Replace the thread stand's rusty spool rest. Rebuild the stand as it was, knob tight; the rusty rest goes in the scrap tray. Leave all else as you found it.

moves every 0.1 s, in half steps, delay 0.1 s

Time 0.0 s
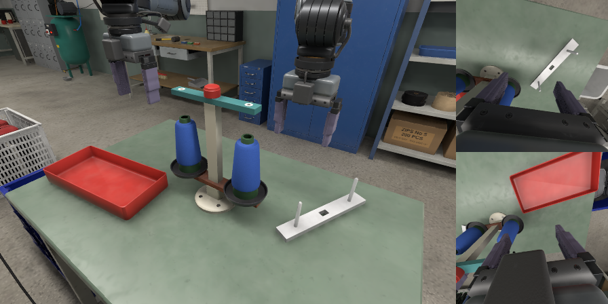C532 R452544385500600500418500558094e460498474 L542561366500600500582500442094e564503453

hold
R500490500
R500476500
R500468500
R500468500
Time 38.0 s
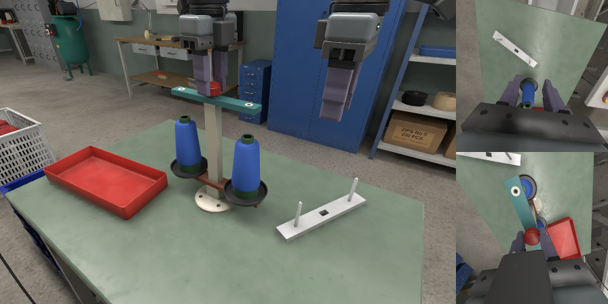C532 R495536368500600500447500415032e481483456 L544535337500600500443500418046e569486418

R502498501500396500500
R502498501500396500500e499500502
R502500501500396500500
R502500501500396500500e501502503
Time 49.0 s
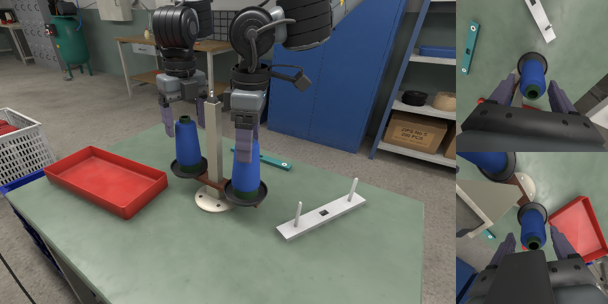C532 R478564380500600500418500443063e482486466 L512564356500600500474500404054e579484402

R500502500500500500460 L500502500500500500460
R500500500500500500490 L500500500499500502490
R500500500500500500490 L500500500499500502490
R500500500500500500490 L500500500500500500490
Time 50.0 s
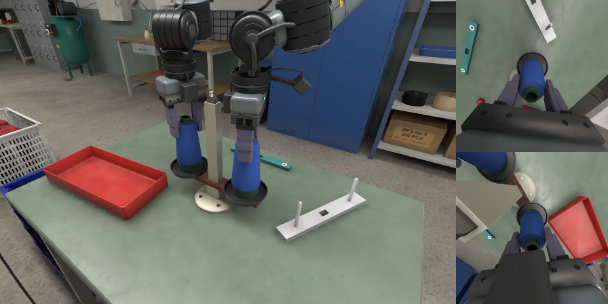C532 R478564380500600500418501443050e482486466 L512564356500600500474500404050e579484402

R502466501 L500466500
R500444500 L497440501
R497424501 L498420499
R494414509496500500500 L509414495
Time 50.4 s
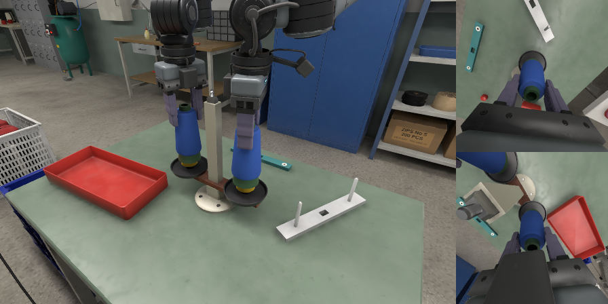C532 R478552381500600500418500443050e478487469 L512552356499600500474500404050e575485409

R491418522494500500500 L526420489
R485446554496500500500 L556446479
R476472581 L582474468
R474490593 L594490464e512504520
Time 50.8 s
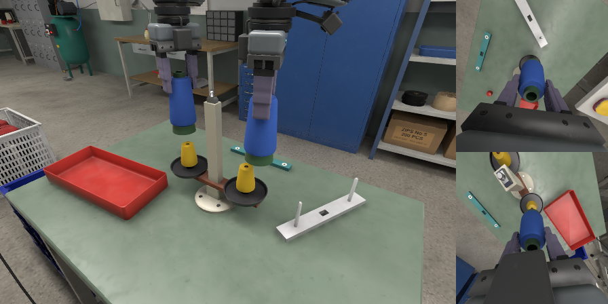C532 R474539392500600496418498443050e471488482 L524540351500600500474500404050e566485419

R471498594 L594496464e519504512
R471502594e491490589 L593498462498500499500e515504500
R471504594 L593502462e513502490
R469510593502500501500 L591508461
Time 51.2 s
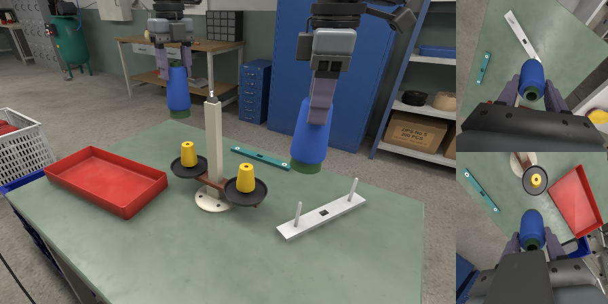C532 R468539413500600496418498443050e470486503 L545539343500600500473500404050e569486420

R472518592504500501500 L591516461
R473528588 L588526462
R475538585502500501500 L585534465
R478552577503500499500 L579548469
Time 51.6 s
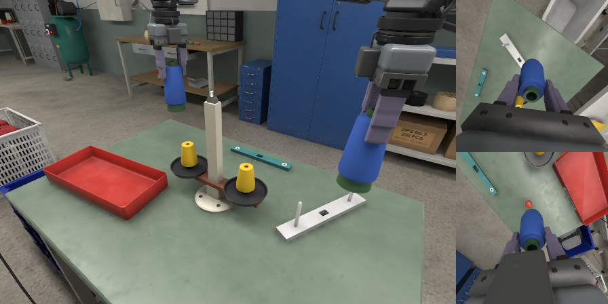C532 R462545433500600498418499443050e481480520 L564545334500600500473500404050e579486413

R480566567 L569562472
R484578552502500501500 L555574476
R488586541 L541586484
R492588525502500501500 L523590492
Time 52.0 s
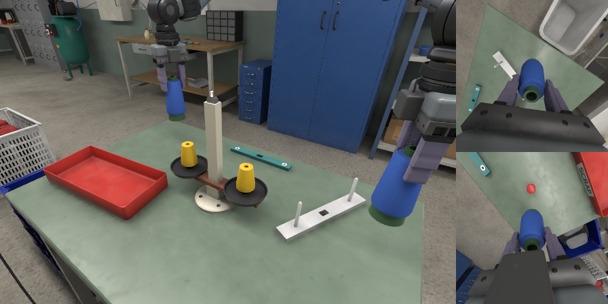C532 R458562445500600499418500443050e502477517 L577562329500600500473500404050e600483406

R497584512 L512586496
R497566501 L503570497
R500546500e491510486 L498550499
R500532500e488508493 L496534500
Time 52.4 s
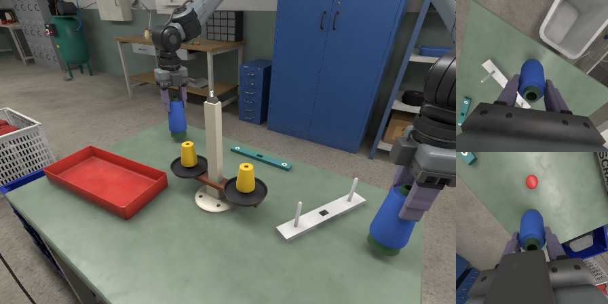C532 R458578447500600500418500443050e503479511 L579577328500600500473500404050e604481400

R500524500 L497526501
R501512498 L500514500
hold
R500500500
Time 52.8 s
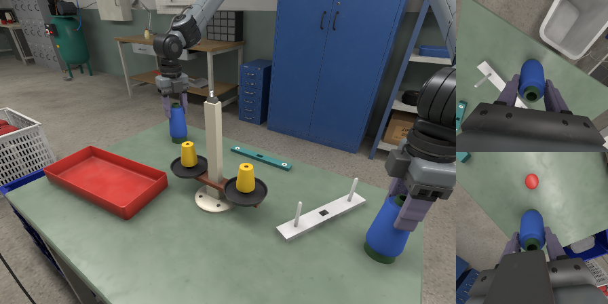C532 R458581447500600500418500443051e503480510 L579581328500600500473500404050e603481399

hold
R500500500500500500523 L499502502500500500524
hold
hold
hold
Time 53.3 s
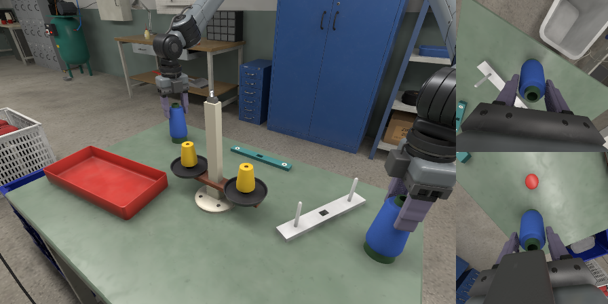C532 R458581447500600500418500443072e503480510 L579581329500600500473500404067e603481399

hold
hold
R500498500 L498496499
R500484500 L500482500
R501466498 L498464499
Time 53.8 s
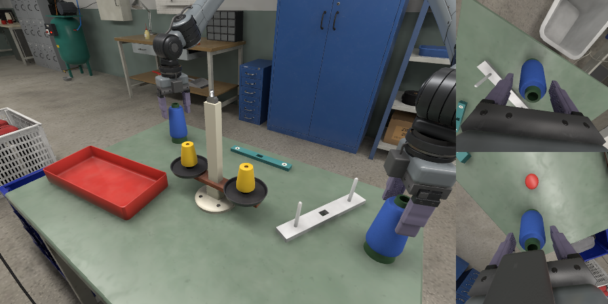C532 R458580447500600500418500443074e503479511 L579580328500600500473500404074e604481400

R503442493 L490442504
R503430486 L482430508e487514532
R501452492e476496529 L490452504
Re469500524
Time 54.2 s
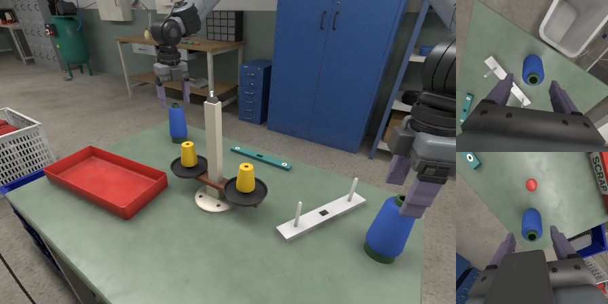C532 R458568445500600500418500443074e500478517 L576568329500600499473499404074e602483405

R500500500e468500520 L500500500
Re467500517 L498500499
R501500498500500500486e468500515 L498500499500500500486
R510494470e463510496 L470494512
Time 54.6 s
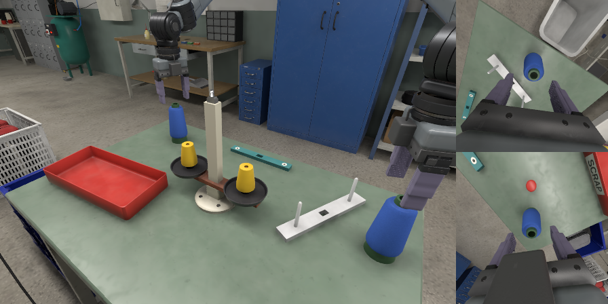C532 R458567445500600500418500443074e492478521 L576567329500600500473500404074e602483405

R522486429 L430486530
R526486403 L403488539
R529492400 L400494540
R532496399 L402498541
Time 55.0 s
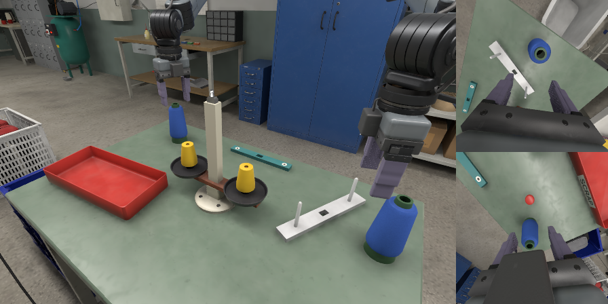C532 R463565429500600500418500443060e482484511 L560565336500600500474500404060e595485410

R532498399 L402500541
R530500398 L400500540
R529500400 L402500541
R531502400 L402504541
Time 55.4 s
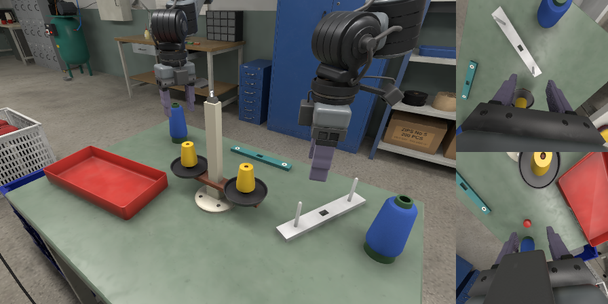C532 R470565406500600500418500443060e478488491 L538565345500600500474500404060e588486411

R531506400 L403508539
R529520406 L407520538
R526538418 L415536535
R516554448 L445552524
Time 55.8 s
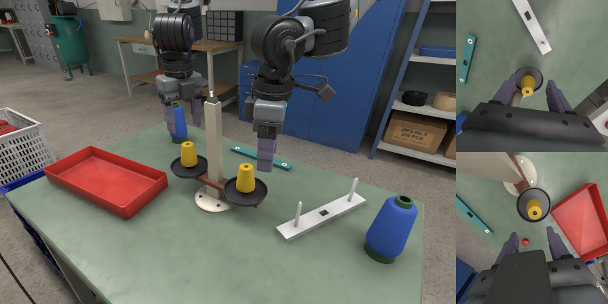C532 R476568385500600500418500443060e479487469 L517568354500600500474500404060e579485407

R506562479498500499460 L479562509500500500460
R502556501500500500460 L499558502500500500460
R500540504500500500460 L502542501501500503460
R500522500498500499460 L500522500499500502460
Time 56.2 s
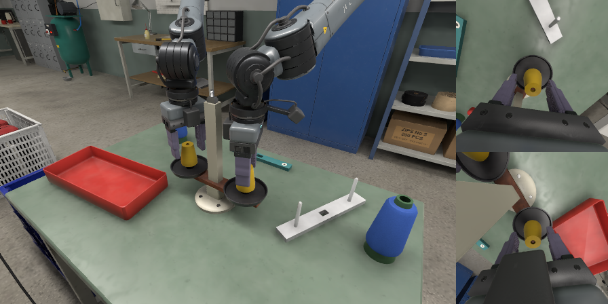C532 R478581381500600501418500443048e479485460 L512581356501600500474500404048e574483403

R500508500498500499460 L500508500500500500460
hold
hold
hold
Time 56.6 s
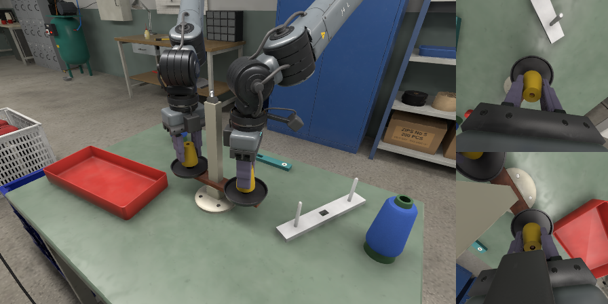C532 R478582380500600500418500443036e480485460 L512582356500600500474500404036e574483402

hold
R501486503 L504488501
R501466503 L502466501
R499438502 L500436500
R500418506 L503416503
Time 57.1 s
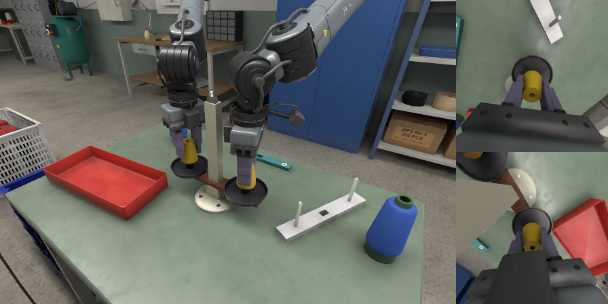C532 R478577380500600499418500443036e479486465 L512577356500600500474500404036e577484405

R506424533 L528424517
R512442563 L556442533
R518468591 L581468545
R520488602 L591488551
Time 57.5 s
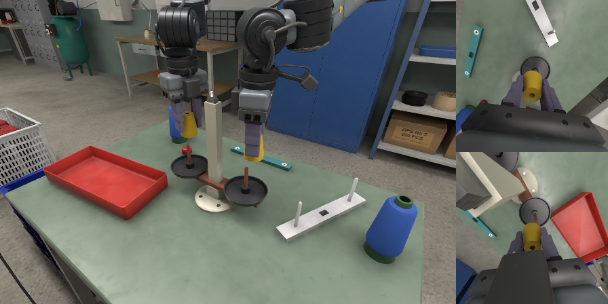C532 R479561389500600499418500443036e478488481 L520561361500600500474500404036e586488419

R521500605 L595500553
R521506605 L593506552
R519516604 L591516551e571488565
R518530600 L588528550
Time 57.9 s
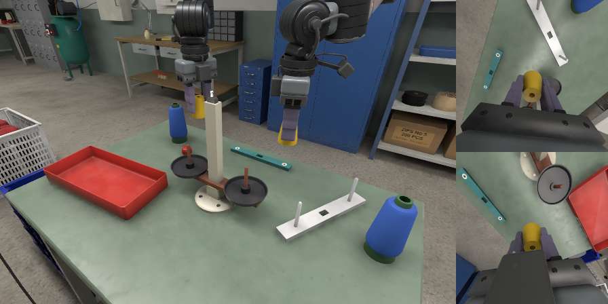C532 R484562413500600499418500443036e476486503 L541562372500600500474500404036e601487435

R518546591e510482566 L582546548
R516560579 L573560540
R513578565 L558576532
R506590550 L542590525
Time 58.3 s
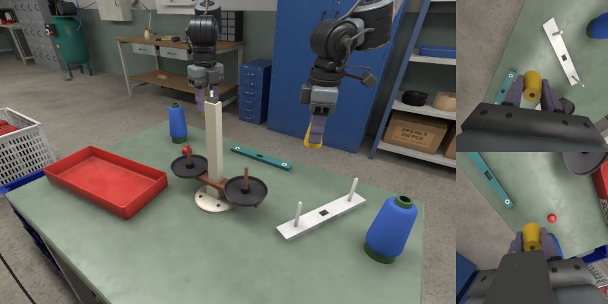C532 R488573432500600500418500443036e479483515 L558573382500600500474500404036e617482436

R505594530 L526596515
R504592517 L517592507
R500574504 L508574501
R500554500 L500554500
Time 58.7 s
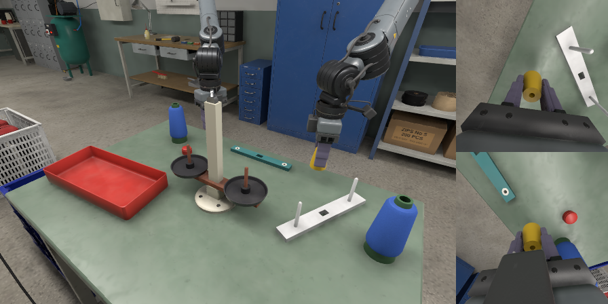C532 R489594439500600500418500443036e482484509 L564594385500600500474500404036e616483429

R500538500 L497538501
R500528500500500500524 L499528502500500500524
R500516500 L500516500
hold
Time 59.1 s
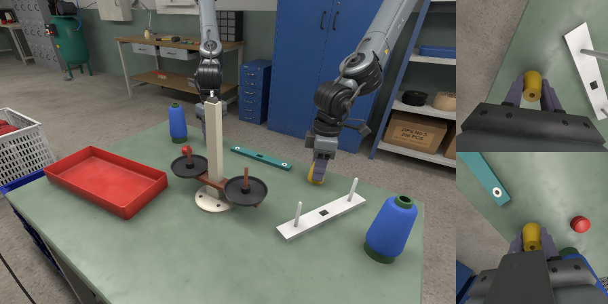C532 R489602438500600500418500443036e483486505 L564602385500600500474500404036e613484426

R499502502
hold
hold
hold
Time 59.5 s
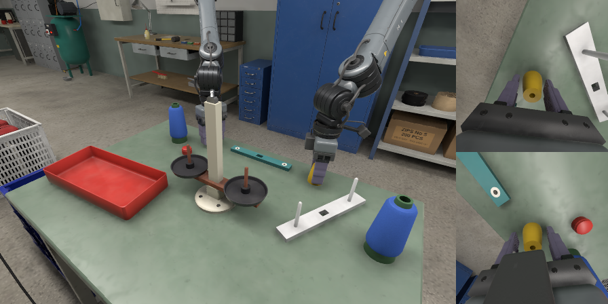C532 R489602439500600500418500443060e483486505 L564602385500600500474500404060e612484426

hold
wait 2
R500484500 L500484500
R500464500 L500466500e518494520
R502442501 L502442501
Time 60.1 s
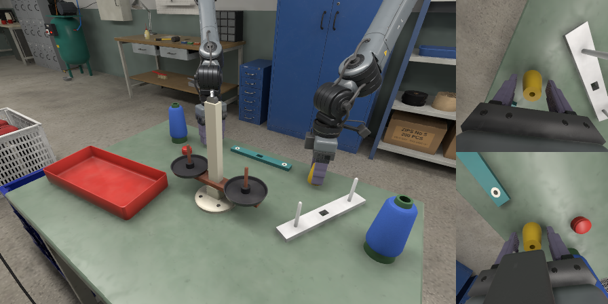C532 R489600438500600500418500443060e482485507 L564599385500600500474500404060e614483428

R501422498 L498422499
R497412486 L487412490
R493410469500500500480 L472410484500500500480
R487420445 L453420473
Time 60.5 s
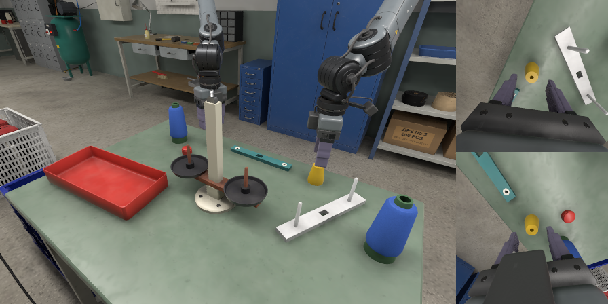C532 R488582436500600500418500443060e479483515 L562582384500600500474500404060e619482435

R486434428 L438434462
R483450412 L423452454
R481466406 L418466452
R482480405 L416480452
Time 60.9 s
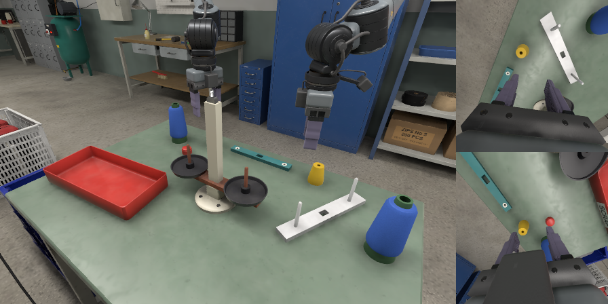C532 R485569420500600500418500443044e477486503 L547569376500600500474500404040e605486432

R483488403 L414488451
R482494400 L412494450
R480500399 L413500448
R481508402 L414508451
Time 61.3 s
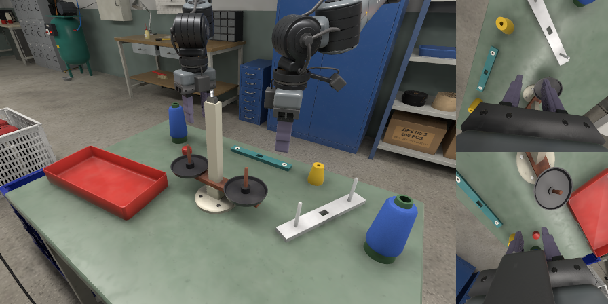C532 R481567398500600500418500443040e478488483 L528567365500600500474500404040e589488418

R482520409500500500500 L417520454
R488548437e510486416 L442548468
R494572467 L472574484
R501576492 L495576496
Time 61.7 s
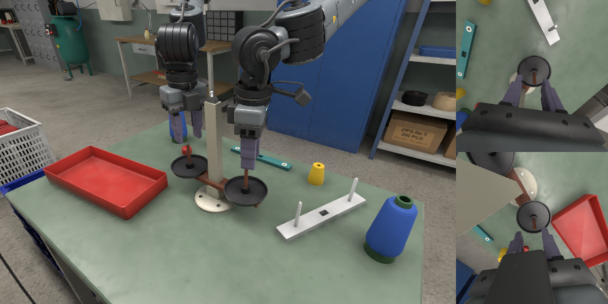C532 R477574381500600500418500443040e480485463 L512574356500600500474500404040e576484404

R500564500500500500460 L500564500499500502460
R500548500 L500548500
R499532502 L502532501
R501516503 L502516501
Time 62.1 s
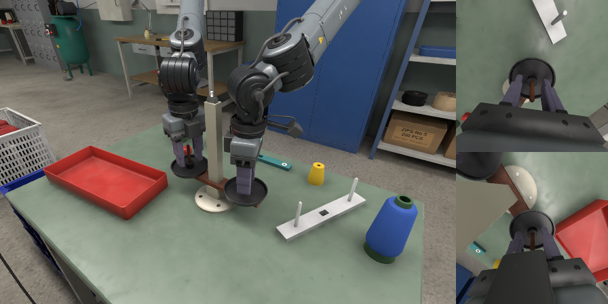C532 R478587380500600501418500443033e480483456 L512587356500600500474500404038e571482400

hold
R500502500
hold
hold
hold
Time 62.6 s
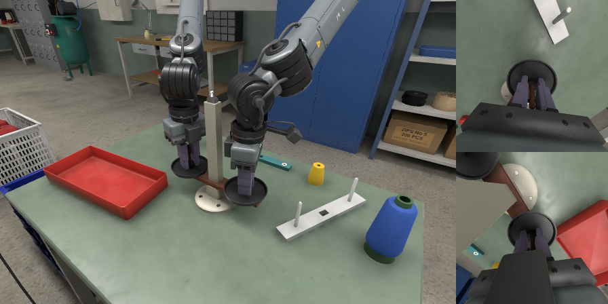C532 R478588380500600500418500443019e480483455 L512588356500600500474500404019e570481400

R500486500 L500486500
R500466500 L500466500
R502442501 L499442502
R501422503 L499420502
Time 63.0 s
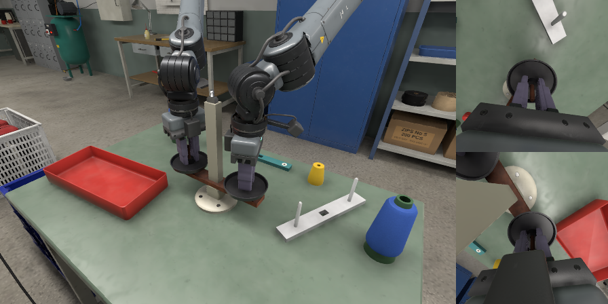C532 R478581380500600500418500443019e480485461 L512581356500600500474500404019e575483403

R503410508500500500500 L504410506e527516545
R509412521 L516414515
R521442551 L543444539
R533476580 L566476556
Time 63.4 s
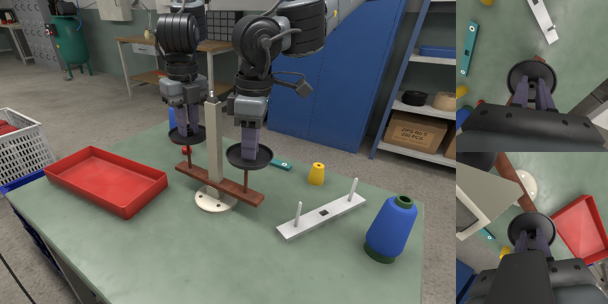C532 R480563385500600500418500443019e479488474 L517564359499600500474500404019e583487415

R540506593 L575506566
R535528589 L572528563
R528552571 L559552551
R523572556 L547574540
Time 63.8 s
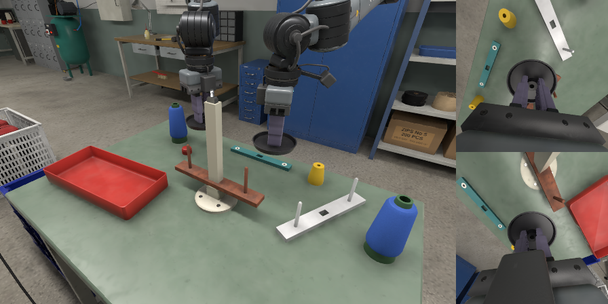C532 R487569405500600500418500443019e479488490 L532569373500600500474500404019e598487425

R517586539 L532588528
R511594526e525500486 L521594517
R506594513 L512592509
R502588505 L507586505
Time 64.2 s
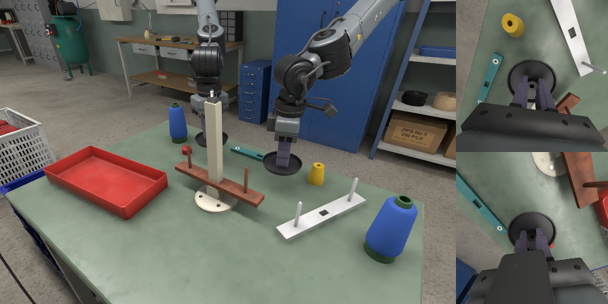C532 R490590411500600500418500443019e483488488 L538590378500600500474500403019e600487419

R499568502 L499568502
R500548500 L498548499
R500534500 L500536500
R500526500500500500521 L500526500500500500521
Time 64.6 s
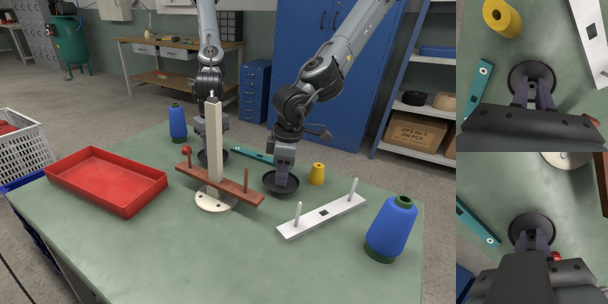C532 R491602411500600500418500443019e484488479 L538602378500600500474500403019e593487415

R498514499 L500514500
R500504500 L500504500
hold
hold
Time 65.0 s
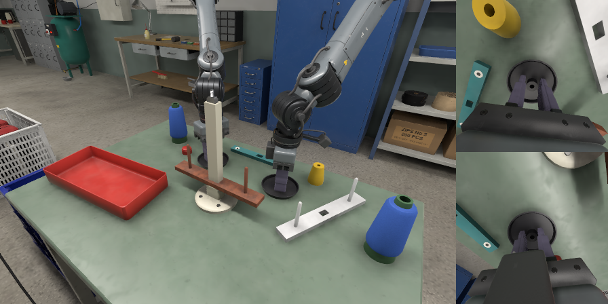C532 R490604411500600500418500443039e484488477 L538604378500600500474500404040e591487414

hold
hold
hold
R500494500 L500484500
R500486500 L500466500
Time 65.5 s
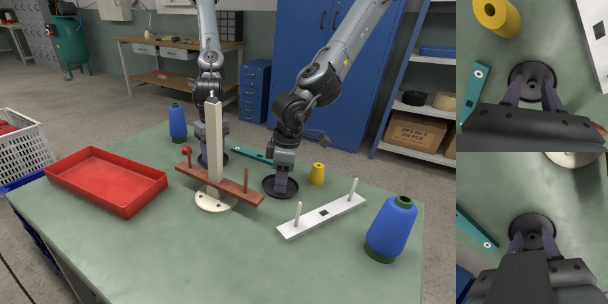C532 R490604411500600500418500443040e484488478 L538604378500600500474500404040e592487415

R501476503 L500444500
R499468502 L496424500499496504500
R498458499 L487412501496490509500
R499450497500498500500 L480408501494484515514
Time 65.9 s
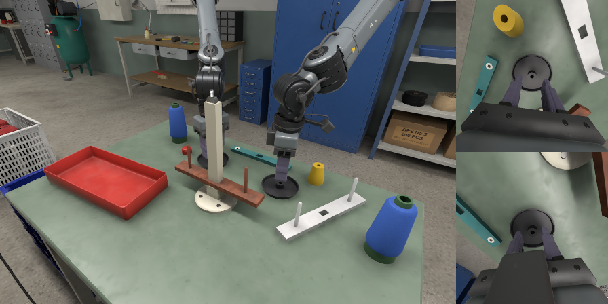C532 R490598411500600500418500443040e484488484 L537589378498600499476498403040e602486421

R495444496 L466408499492472525500e532496565
R493442495500498500500 L453416499489462534500e528494569
R488442491500496500500 L446434500486456540500
R487444489500494500516 L440452500485454543500
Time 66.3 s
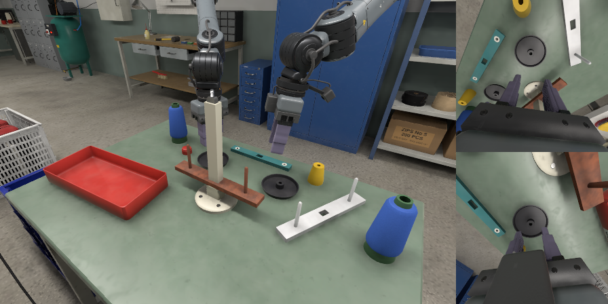C532 R489585410500600500419500442040e482488490 L528570378478597489500489401054e609485435

R481446484500492500500 L439466497484452545500
R476452480500490500500 L441478498484452545500
R468460472500486500500 L443486497482452545500
R461466467500484500500 L446490496482452545500
